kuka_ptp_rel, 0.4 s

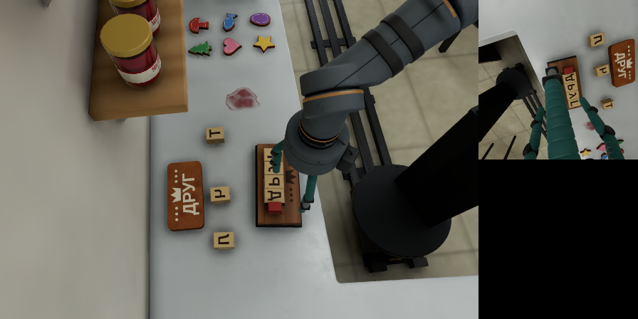R joints 61 -64 52 66 -17 72 -110, 613 -93 160, 3 5 -100, 100 5 3, 100. Torso joints 953. Base. Camera 824 82 839, -16 -38 -91, -90 44 -2

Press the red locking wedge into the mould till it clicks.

END
